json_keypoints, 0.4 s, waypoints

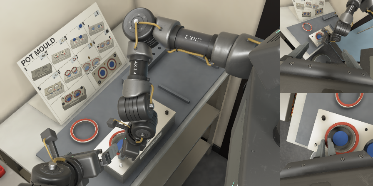R 453 -151 914, 36 5 -93, 14 -99 0, 10. L 458 36 1234, -4 -75 -66, -92 -24 32, 110. Base. Camera 223 426 2001, 17 -61 -78, -97 -26 -1
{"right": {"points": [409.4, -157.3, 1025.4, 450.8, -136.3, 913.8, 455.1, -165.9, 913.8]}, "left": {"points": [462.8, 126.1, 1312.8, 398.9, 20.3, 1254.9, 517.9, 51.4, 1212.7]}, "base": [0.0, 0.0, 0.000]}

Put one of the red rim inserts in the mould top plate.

{"right": {"points": [410.3, -158.2, 1027.7, 449.8, -131.4, 915.9, 456.0, -170.8, 915.7]}, "left": {"points": [462.7, 126.0, 1312.1, 398.7, 20.2, 1254.1, 517.7, 51.4, 1211.9]}, "base": [-0.3, 0.0, 0.001]}
